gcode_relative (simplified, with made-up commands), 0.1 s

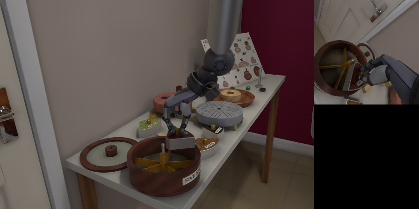R 417 -120 116, 0 0 -100, 97 24 0, 7, tips 13 29 105, 20 49 106, 6 49 105, -8 36 48. Base. Camera 130 413 418, 51 -78 -36, -85 -53 -5

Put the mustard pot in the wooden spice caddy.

G91 G1 X0.3 Y-0.3 Z-1.0 A0.0 B0.0 C-0.8 S0.0
